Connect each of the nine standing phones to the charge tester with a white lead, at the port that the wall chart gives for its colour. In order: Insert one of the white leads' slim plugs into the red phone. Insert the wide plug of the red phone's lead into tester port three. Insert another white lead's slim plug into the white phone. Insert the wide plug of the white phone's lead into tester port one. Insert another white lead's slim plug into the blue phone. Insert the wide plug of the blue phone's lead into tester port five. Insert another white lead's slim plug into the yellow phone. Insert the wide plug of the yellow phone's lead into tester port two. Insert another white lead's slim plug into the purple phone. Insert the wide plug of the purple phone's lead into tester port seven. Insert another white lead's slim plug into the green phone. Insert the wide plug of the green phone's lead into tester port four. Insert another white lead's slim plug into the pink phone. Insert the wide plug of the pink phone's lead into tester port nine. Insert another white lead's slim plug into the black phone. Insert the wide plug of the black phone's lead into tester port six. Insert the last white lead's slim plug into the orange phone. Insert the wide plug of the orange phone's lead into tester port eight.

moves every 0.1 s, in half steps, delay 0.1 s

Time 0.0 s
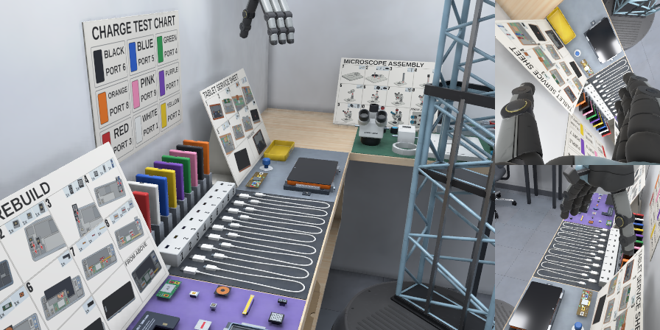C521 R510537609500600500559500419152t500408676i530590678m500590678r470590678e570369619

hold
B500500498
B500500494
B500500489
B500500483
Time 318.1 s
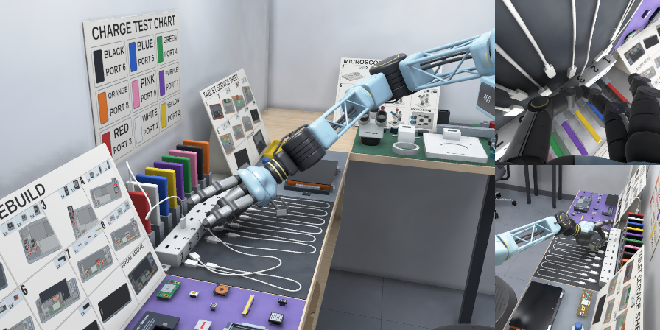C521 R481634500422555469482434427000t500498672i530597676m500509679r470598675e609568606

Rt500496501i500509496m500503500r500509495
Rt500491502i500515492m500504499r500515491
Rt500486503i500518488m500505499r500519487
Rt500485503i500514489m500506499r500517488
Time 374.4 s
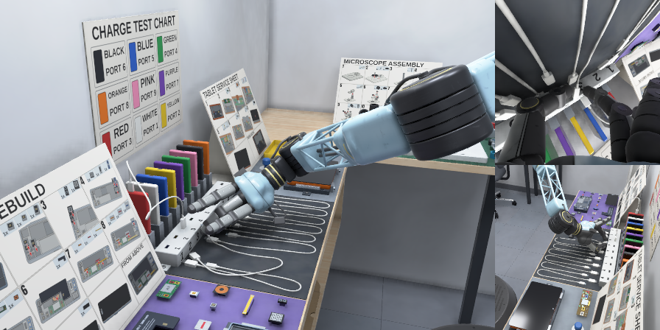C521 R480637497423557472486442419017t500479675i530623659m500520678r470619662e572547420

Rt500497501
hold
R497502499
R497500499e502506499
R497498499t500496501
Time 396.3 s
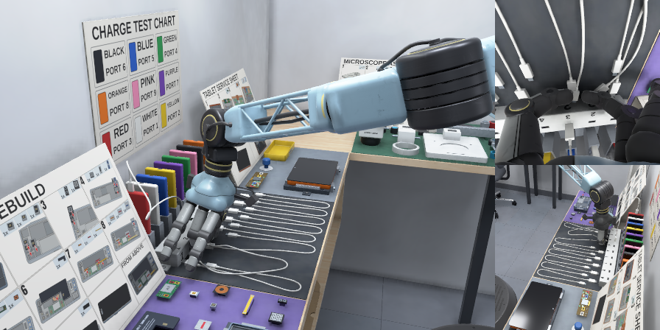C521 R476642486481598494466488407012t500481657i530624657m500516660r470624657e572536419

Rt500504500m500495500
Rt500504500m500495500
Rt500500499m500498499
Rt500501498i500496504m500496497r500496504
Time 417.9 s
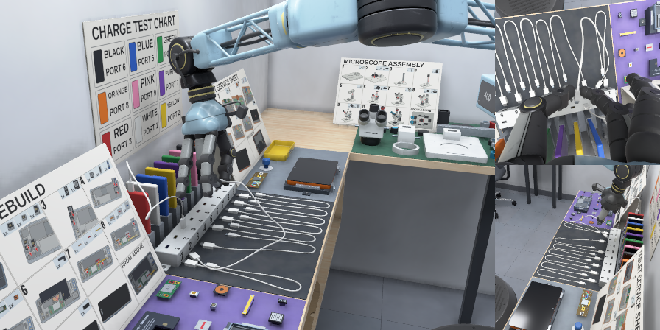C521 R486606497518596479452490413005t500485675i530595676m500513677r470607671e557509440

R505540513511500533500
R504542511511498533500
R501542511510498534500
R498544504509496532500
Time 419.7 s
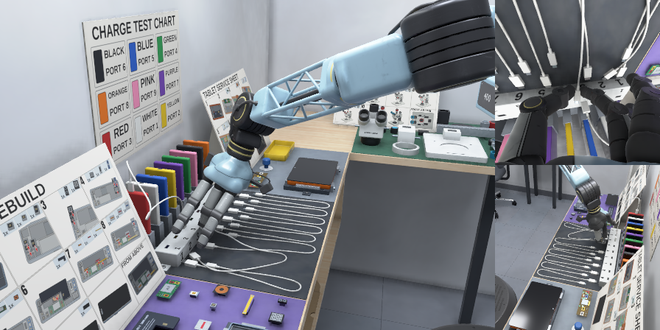C521 R479633496462592493469480407005t500485675i530595676m500513677r470607671e572522419

R505516493520504507500t500523488i500500501m500467482
R502516492516502507500
R496510500
R496506505
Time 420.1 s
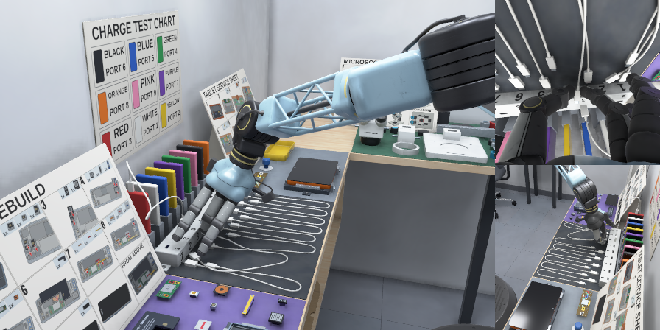C521 R479635494459591502468487406005t500485675i530595676m500513677r470607671e577528413

hold
hold
hold
hold
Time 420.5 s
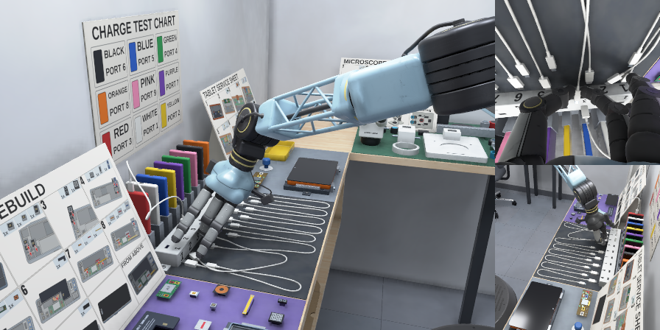C521 R479636495458591502468487406005t500485675i530595677m500513677r470607671e577528413

R498502501t500512495m500482493
R498504501t500501500m500499500
R498504501t500499500m500501500
hold
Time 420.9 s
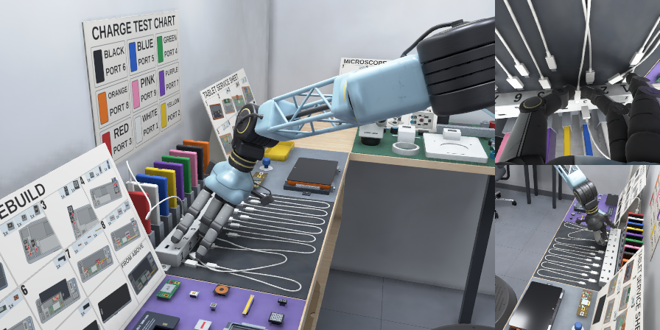C521 R478637495458591502468487406008t500484675i530595677m500515678r470607671e577529413

Rt500499499m500500499
hold
Rt500497499m500502499
hold
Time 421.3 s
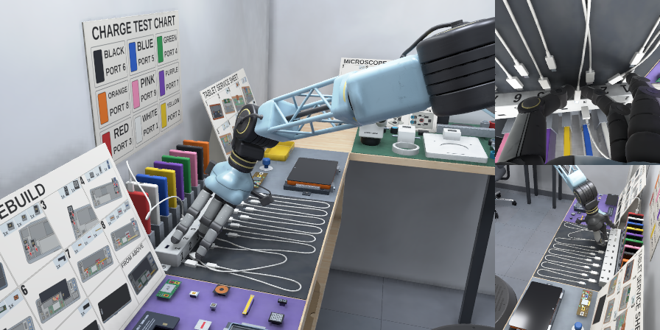C521 R478637495458591502468487406011t500482675i530595677m500516677r470607671e577529413

R503496501t500498500
R503492501i500511494m500501501r500506495
R507486501t500498501i500517491m500502501r500511491
R509480500i500522486m500502501r500509493
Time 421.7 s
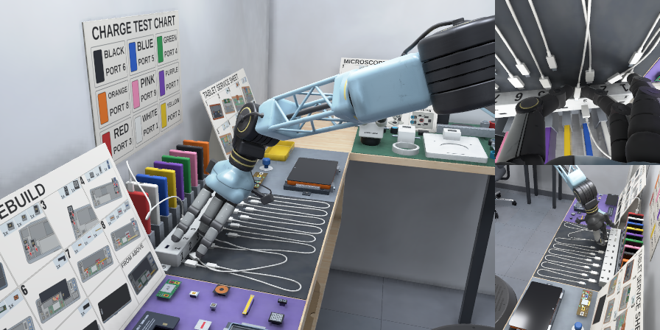C521 R479636495458591502468487406015t500480675i530600674m500518677r470608670e577528413

R512476500t500498501i500516489r500509493
R512474500i500511491r500515488
R507482501i500509493e506492494
Ri500506495r500511491
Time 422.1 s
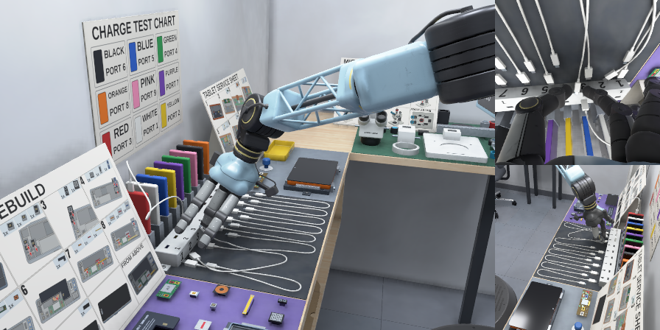C521 R481630495458591502468487406018t500478675i530619661m500519677r470617663e578524412

hold
R500500500
Ri500503497
hold
hold
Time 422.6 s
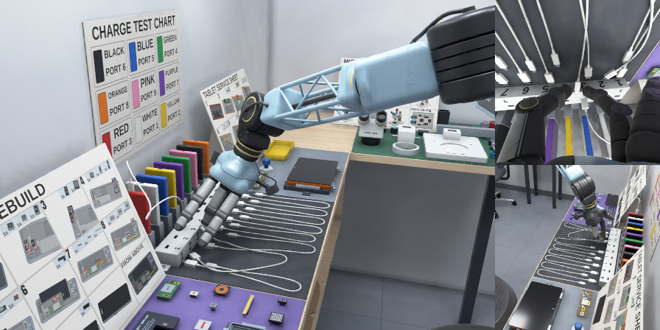C521 R481630495458591502468487406018t500478675i530622660m500519677r470625657e579524411

R503504505488496507500
R505508509476490514500
R505510513473488517500
R505508513472486520500e458514544
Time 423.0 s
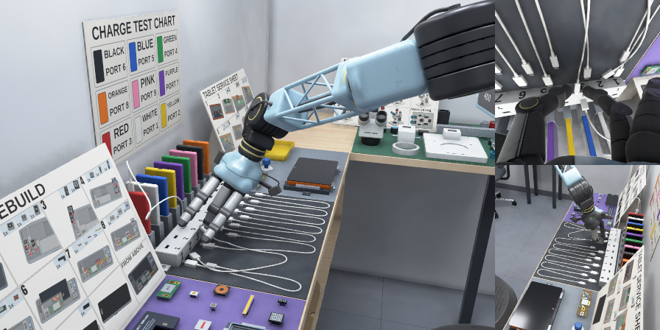C521 R482631496453588491473476407018t500478675i530622659m500519678r470625657e576524414

R504506511472486520500e455516551
R502506512471486518500
R504508511471486518500
R504508511470486519500e452522566
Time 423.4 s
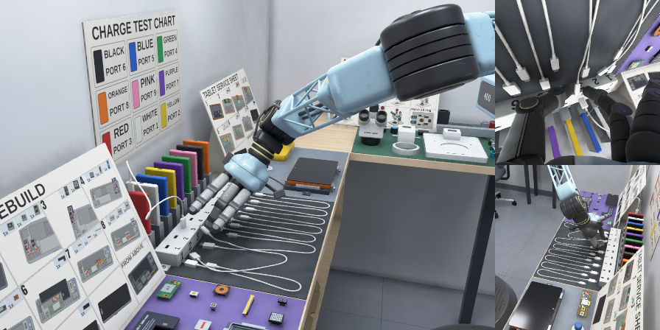C521 R482633498443576470487455412018t500478676i530622659m500520678r470625657e567526425

R504506511470486519500e454530569
R503506510473488517500
R504504507482492513500
R501502502
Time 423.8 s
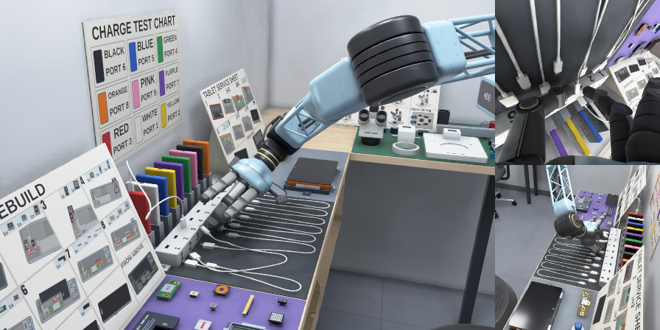C521 R483634499438561451501438421018t500478676i530622659m500520678r470625657e558531438

hold
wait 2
Rt500505500
hold
hold
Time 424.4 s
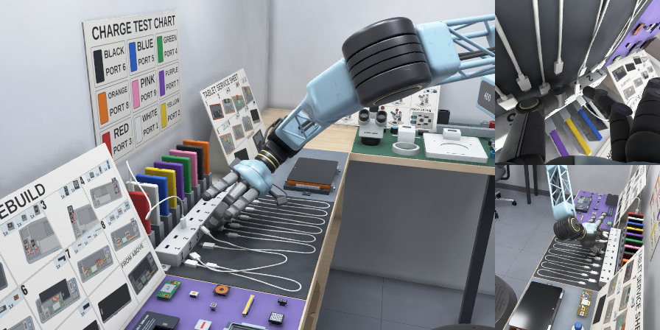C521 R483634499437559450502437423018t500479676i530622659m500520678r470625657e556532441

hold
hold
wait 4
R496504498503506501500
R492508493504512502500
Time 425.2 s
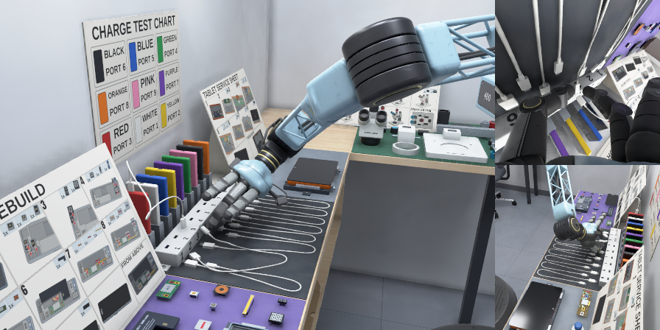C521 R483634499437559450502437423013t500483675i530622659m500520678r470625657e556532441

R490510490
R489510493
R490510494
R493508495
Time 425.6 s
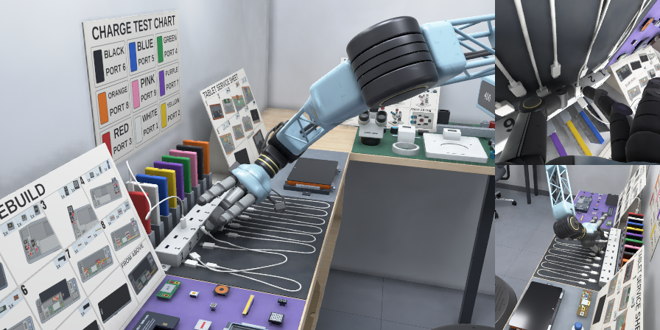C521 R481636498434559454499438422013t500483675i530622659m500520678r470625657e558532438

R495506496
R495504498
R496502498
hold
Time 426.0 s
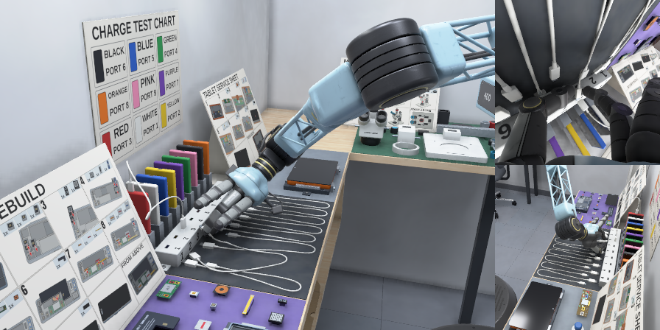C521 R479637497434560454499438422013t500483675i530622659m500520678r470625657e558532438

Rt500500501
hold
hold
Rt500501501
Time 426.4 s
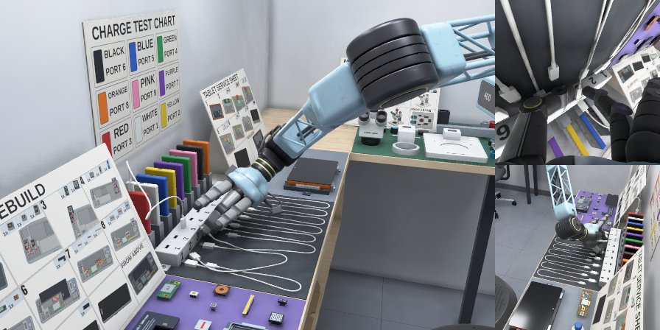C521 R479637497434560454499438422013t500483676i530622659m500520678r470625657e558532438

hold
Rt500500499
Rt500500499
Rt500504499i500502498
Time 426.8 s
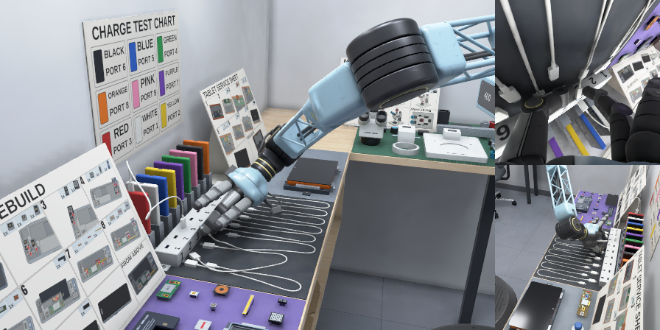C521 R479637497434560454499438422013t500484677i530622659m500520678r470625657e558532438

Rt500506500m500496501
Rt500505500
Rt500505500m500495500
Rt500501499m500498499
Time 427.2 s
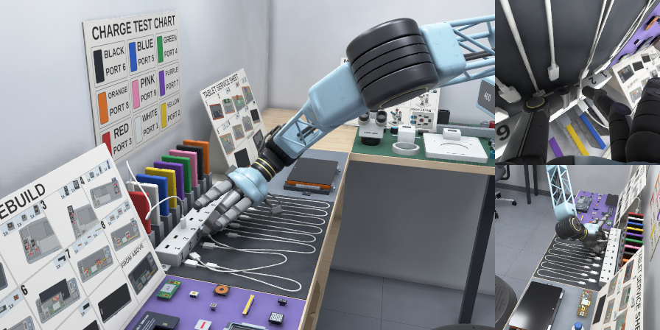C521 R479637497434560454499438422007t500487676i530622660m500518679r470625657e558532438

Rt500509496i500501499m500485494r500498502
Rt500517491i500498502m500472486r500494505
Rt500524487i500494505m500463479r500492507
Rt500522488i500492506r500492506
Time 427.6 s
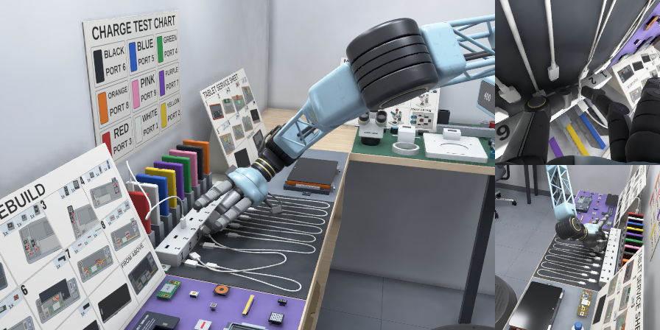C521 R479637497434560454499438422001t500491675i530620661m500515678r470623658e558532438

Ri500492506m500464480r500492506
Ri500493505r500492506
Rt500520489i500493505r500492505
R500498500i500494504r500492505
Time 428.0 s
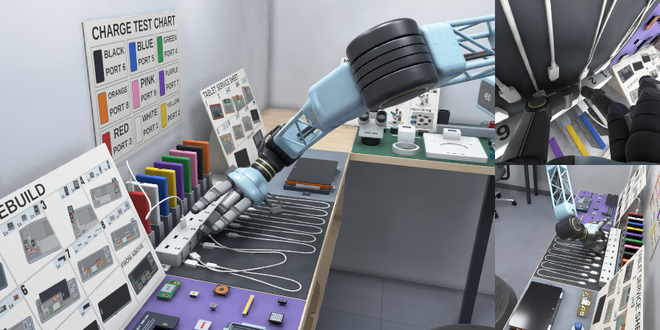C521 R479637497434560454499438422000t500492674i530612668m500515678r470613666e558532438

Rm500464479r500492505
Ri500499500r500492505
Ri500499500r500493504
R501498502i500498501r500496502
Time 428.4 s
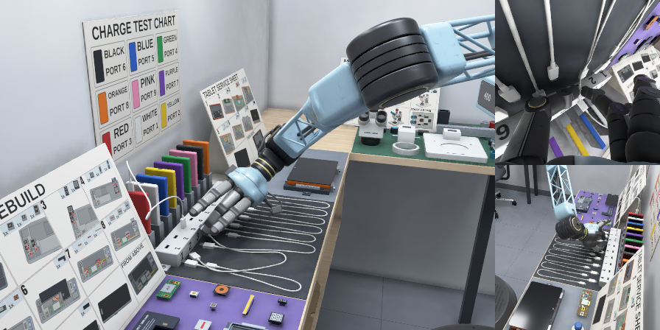C521 R479637497434560454499438422000t500492674i530606672m500515677r470604672e558532438

R503494501i500495503r500498501
R503488501i500495503r500498501
R505478497
R510470497e507480487
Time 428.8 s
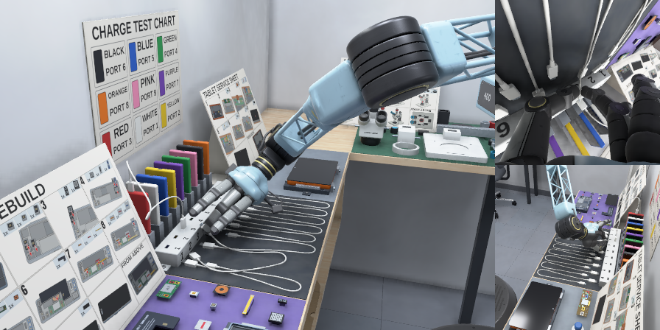C521 R480636497434560454499438422000t500492674i530602674m500515677r470599675e558531438

R514462497e509476483
R516460496e509474483
R510472497e506480490
hold
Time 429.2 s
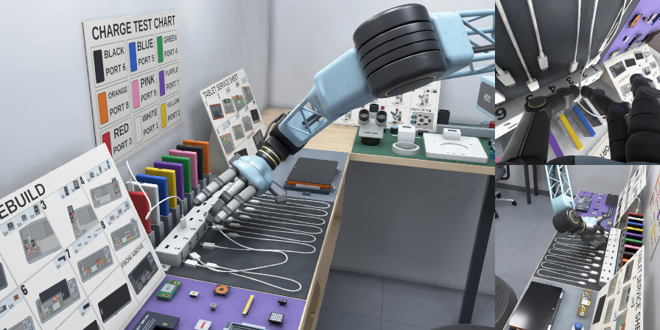C521 R482628496434560454499438422000t500492674i530600674m500515677r470598675e560526435

hold
hold
hold
R504484500486512496500
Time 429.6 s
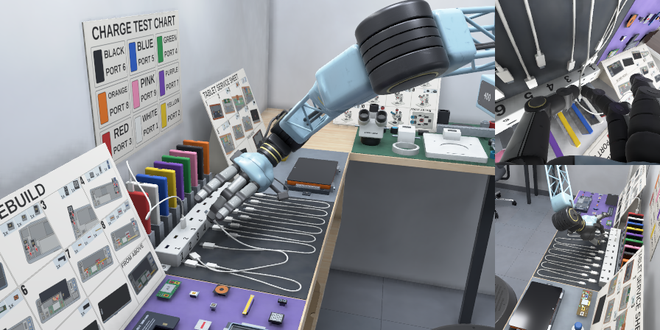C521 R483627496434560454499438422000t500492674i530600674m500515677r470598675e560525435

R510468497472522491500
R510462494466524489500
R507464492466524489500e492442523
R502466492465524487500e494442522
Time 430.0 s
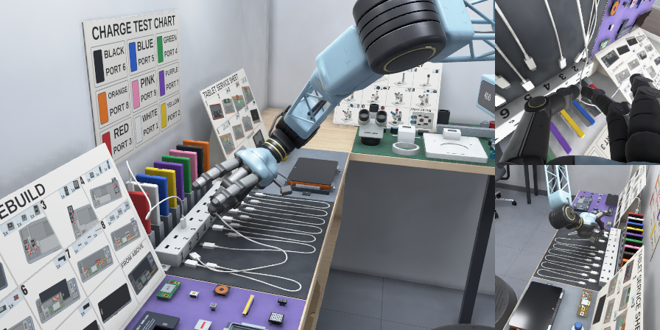C521 R484622495431555453486427434000t500492674i530600674m500515677r470598675e558516438

R502466492467526486500e499438519
R500468491470526487500e503436517
R498470488470526487500e504438516
R495470491470526487500e504442519
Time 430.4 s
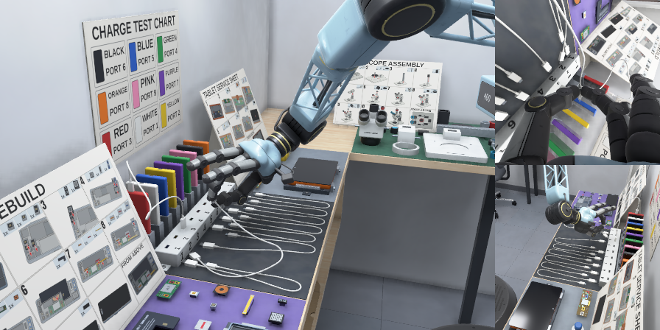C521 R484615493427550454468415458000t500492674i530600674m500515677r470598675e558503442

R495470491470526487500e507440517
R493472488470526487500t500520490i500499500m500463478r500499500e509442516
R490474487470526487500e511444515
R489474488471528489500e512446514
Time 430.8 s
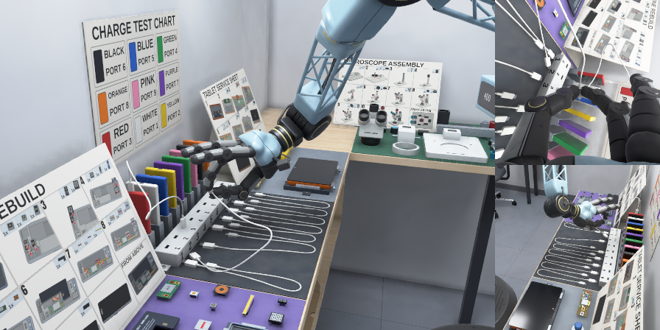C521 R483609491423547458454412486000t500492674i530600675m500515677r470598675e559490446

R490476490470528492500i500497501r500498501e510450517
R490476490470528492500e510456517
R489478488470530492500
R488480486471530493500i500497501
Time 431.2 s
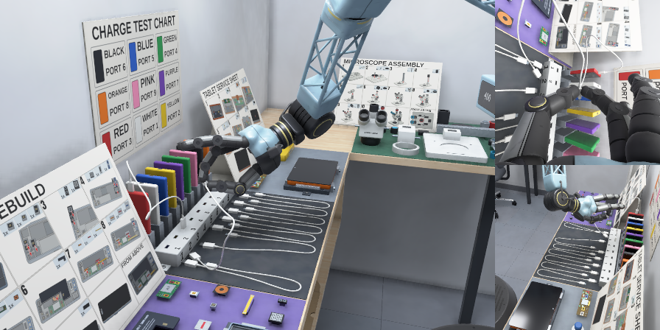C521 R481603489418544464448416516000t500492674i530597675m500515677r470596676e561480449

R487482489470530496500
R485482490469530497500
R485484490469530499500
R485484490470528501500e508484502
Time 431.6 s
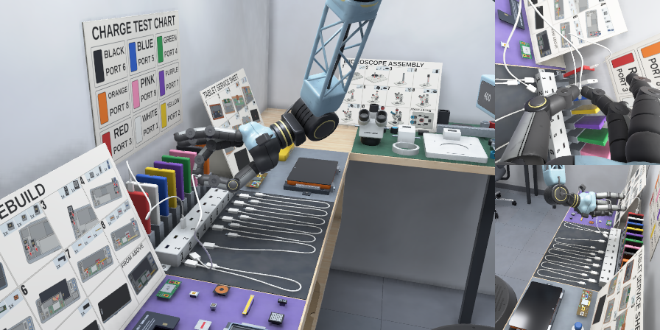C521 R477599486412540474452426547000t500492674i530594676m500515677r470595676e564471453

R485486490471528502500
R483488491470530503500
R484488493469530506500
R484490493470530508500
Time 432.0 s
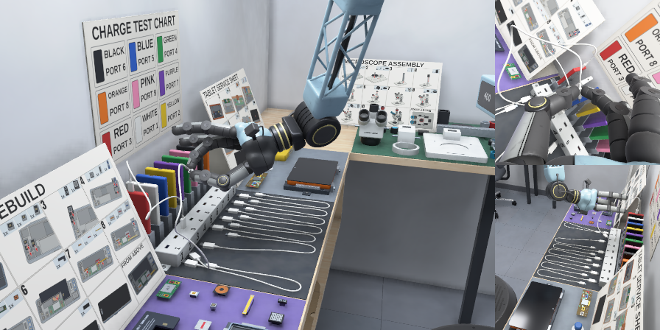C521 R474596484407534485466439571000t500492674i530594676m500515677r470595676e565468454

R484492493471530510500
R484494493471528514500
R484494495472528516500e494518490
R484496495472528516500e495522487
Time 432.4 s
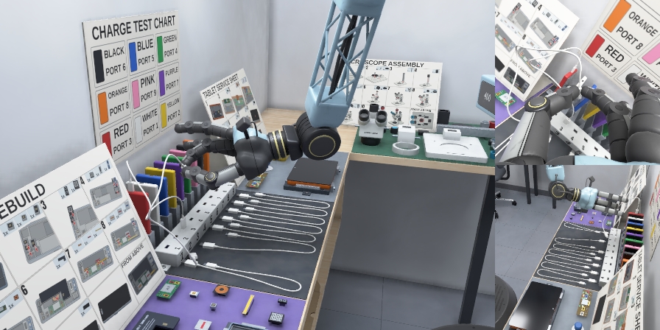C521 R470594483403526499487456589000t500492674i530594676m500515677r470595676e565468454

R484498493473528517500
R484498495475528521500
R482498496474526524500
R483502498475526525500
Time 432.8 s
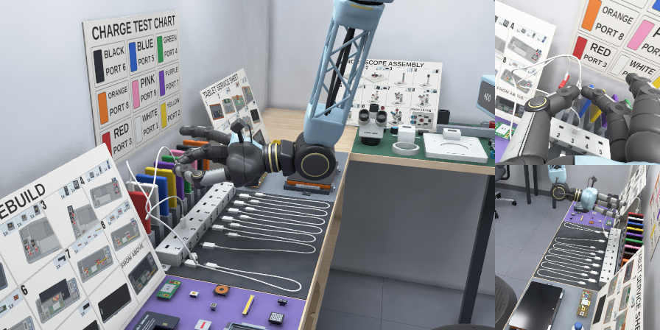C521 R467593483402514515511475596000t500492674i530594676m500515677r470595676e563473452

R484502500479526528500
R483504498480524530500
R477504499482522529500
R451504511490514519500
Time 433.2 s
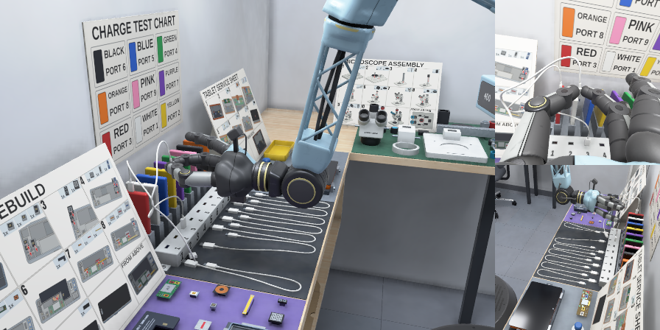C521 R463593483405499532532496595000t500492674i530594676m500515677r470595676e559483451

R427502521e481534515
R429500521e486522515
R449498515
R466498510t500519490m500462477
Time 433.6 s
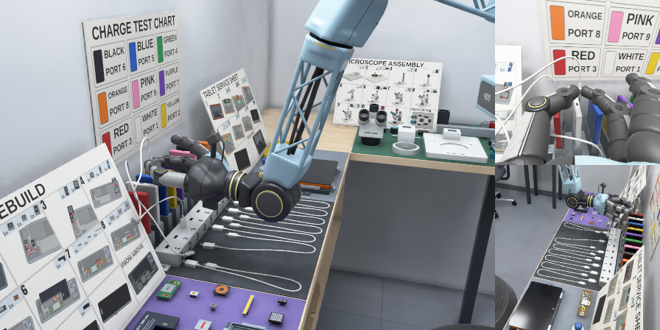C521 R450594486408492538538503592000t500492674i530594676m500515677r470595677e555491454

R479500507
R490500503
hold
R500498500
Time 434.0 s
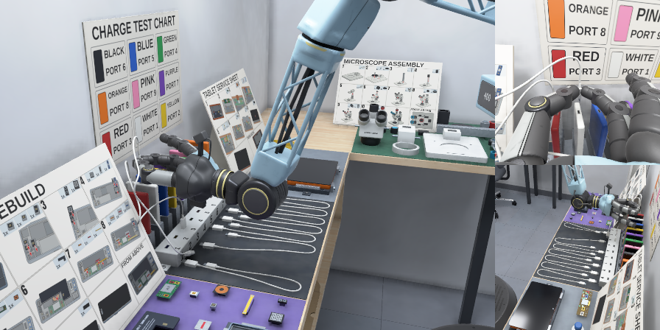C521 R445593488408492538538503593000t500492674i530594676m500515677r470595676e554492456

hold
hold
hold
Ri500498500r500500499
Ri500497500
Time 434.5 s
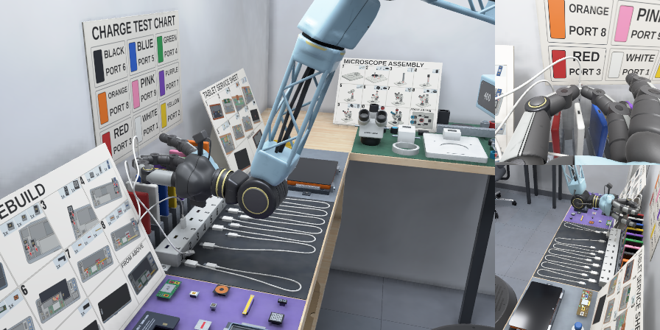C521 R445593488408493538538503593000t500492674i530593677m500515677r470594676e554492456

Ri500497500r500499500
Ri500495501r500496501
Ri500494501
Ri500494501r500496501
Ri500494501r500496501
hold
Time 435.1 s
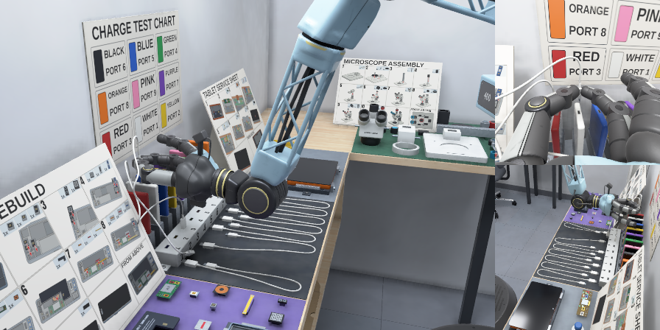C521 R445593488408493538538503593000t500492674i530584678m500515677r470590677e554492456

hold
Ri500494500r500496500
hold
Ri500495500r500496500
Ri500494500r500495500
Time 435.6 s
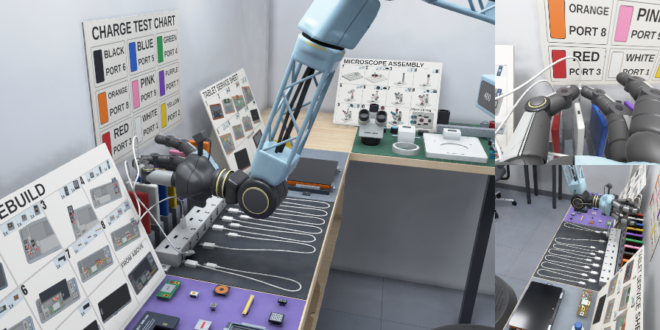C521 R445593488408493538538503593000t500492674i530577678m500515677r470584678e554492456

Ri500494500r500494501
Rr500494500
hold
hold
hold
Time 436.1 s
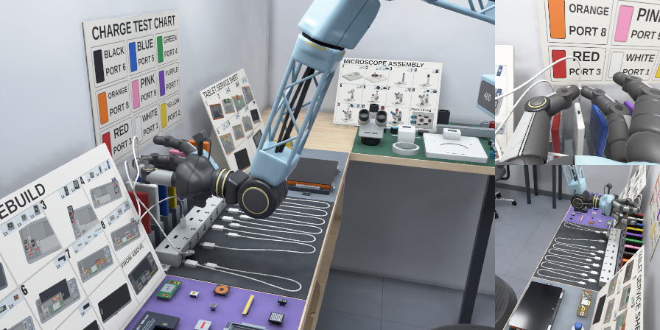C521 R445593488408493538538503593000t500492674i530571678m500515677r470577678e554492456

Rr500494500
hold
hold
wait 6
R501510502497494499500
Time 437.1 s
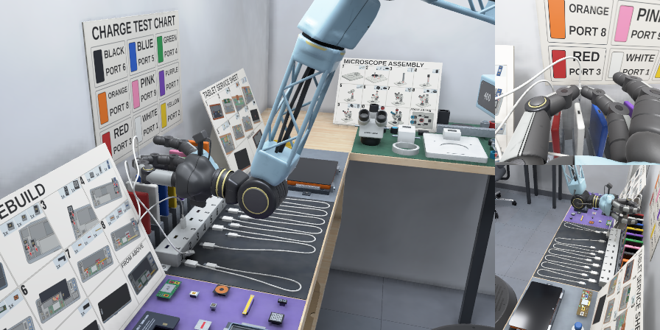C521 R445593488408493538538503593000t500492674i530571678m500515677r470571678e554492456

R502520503496488498500
R502524503496486498500
R503520501497486499500
R503512501497490499500
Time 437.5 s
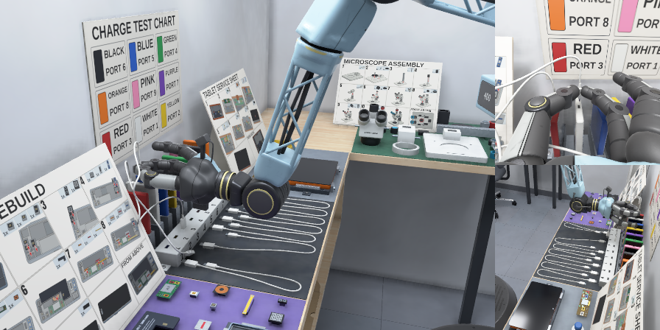C521 R445597488405495531530505595000t500492674i530571678m500515677r470571678e553493457

hold
hold
R500500500
hold
hold
